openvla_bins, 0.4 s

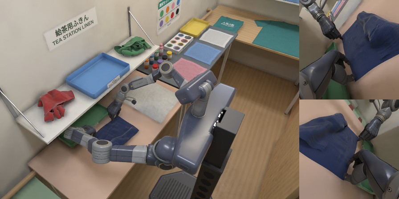R -242 124 1621, -13 61 78, -60 58 -56, 18, tips 13 23 123, 17 70 126, 6 43 74, -10 41 66, -22 40 59. L -383 253 1496, -13 62 77, -58 59 -57, 21, tips 14 -22 124, 16 -71 126, 7 -44 74, -10 -41 65, -22 -39 59. Base. Camera 1279, 0 -69 -72

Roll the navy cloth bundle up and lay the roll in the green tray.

129 126 131 113 142 115 45 129 129 129 127 127 127 128 128 128 128 128 128 129 128 129 126 129 127 115 143 114 51 128 128 128 128 129 128 128 128 128 128 128 128 128 128 128 128 128 128
